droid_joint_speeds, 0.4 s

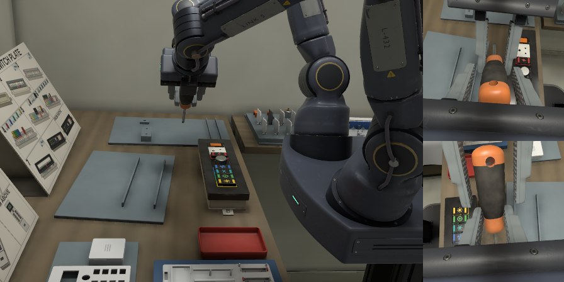R joints 6 18 10 108 24 54 80, 420 -86 226, 1 67 -74, 100 -1 0, 27. L joints -31 27 -11 103 40 48 -96, 422 -62 248, -1 -71 -71, -100 1 1, 50. Torso joints 510. Base. Camera 481 869 529, -12 -91 -38, -99 10 7

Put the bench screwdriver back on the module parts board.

[0.00, 0.00, 0.00, 0.00, 0.00, 0.00, 0.00, 1.00, 0.07, -0.28, -0.09, -0.09, -0.21, 0.37, 0.14, 0.55, 0.000, 0.000, 0.000, 0.000]
